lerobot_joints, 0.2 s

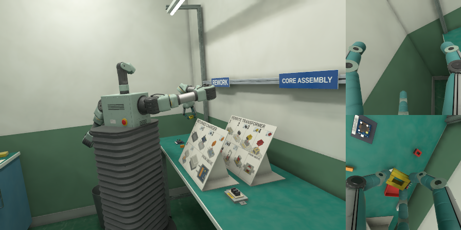R joints 99 50 -88 122 -138 112 -97, 493 -241 224, 36 -7 -93, 61 -74 29, 35, tips 0 -35 146, 18 10 146, -19 11 147. L joints -8 39 27 144 -141 59 -103, 448 316 271, 94 -33 -7, -33 -94 -5, 142, tips 0 82 147, 71 -41 147, -71 -41 147. Torso joints 353. Base. Camera -1048 -1073 520, 82 54 -16, 54 -84 -9
{"right_j1.pos": 99.3, "right_j2.pos": 50.4, "right_j3.pos": -88.2, "right_j4.pos": 122.3, "right_j5.pos": -138.2, "right_j6.pos": 112.0, "right_j7.pos": -96.6, "right_grip.pos": 25, "right_thumb_x.pos": 0.0, "right_thumb_y.pos": -34.6, "right_thumb_z.pos": 146.2, "right_index_x.pos": 18.0, "right_index_y.pos": 9.9, "right_index_z.pos": 146.4, "right_middle_x.pos": -19.2, "right_middle_y.pos": 10.6, "right_middle_z.pos": 146.9, "left_j1.pos": -8.1, "left_j2.pos": 38.6, "left_j3.pos": 27.3, "left_j4.pos": 144.1, "left_j5.pos": -141.4, "left_j6.pos": 58.6, "left_j7.pos": -103.1, "left_grip.pos": 100, "left_thumb_x.pos": 0.0, "left_thumb_y.pos": 82.0, "left_thumb_z.pos": 146.6, "left_index_x.pos": 71.1, "left_index_y.pos": -41.1, "left_index_z.pos": 146.5, "left_middle_x.pos": -71.1, "left_middle_y.pos": -41.1, "left_middle_z.pos": 146.5, "t1.pos": 352.8, "forward.pos": 0.0, "left.pos": 0.0, "turn_left.pos": 0.0}

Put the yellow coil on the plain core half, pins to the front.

{"right_j1.pos": 104.0, "right_j2.pos": 62.9, "right_j3.pos": -85.7, "right_j4.pos": 129.6, "right_j5.pos": -137.6, "right_j6.pos": 116.5, "right_j7.pos": -97.8, "right_grip.pos": 14, "right_thumb_x.pos": 0.0, "right_thumb_y.pos": -27.1, "right_thumb_z.pos": 144.5, "right_index_x.pos": 6.8, "right_index_y.pos": 4.3, "right_index_z.pos": 141.4, "right_middle_x.pos": -7.4, "right_middle_y.pos": 6.2, "right_middle_z.pos": 142.4, "left_j1.pos": -8.0, "left_j2.pos": 38.7, "left_j3.pos": 27.3, "left_j4.pos": 144.1, "left_j5.pos": -141.5, "left_j6.pos": 58.8, "left_j7.pos": -102.9, "left_grip.pos": 100, "left_thumb_x.pos": 0.0, "left_thumb_y.pos": 82.0, "left_thumb_z.pos": 146.6, "left_index_x.pos": 71.1, "left_index_y.pos": -41.1, "left_index_z.pos": 146.5, "left_middle_x.pos": -71.1, "left_middle_y.pos": -41.1, "left_middle_z.pos": 146.5, "t1.pos": 352.1, "forward.pos": -0.1, "left.pos": 0.0, "turn_left.pos": 0.0}
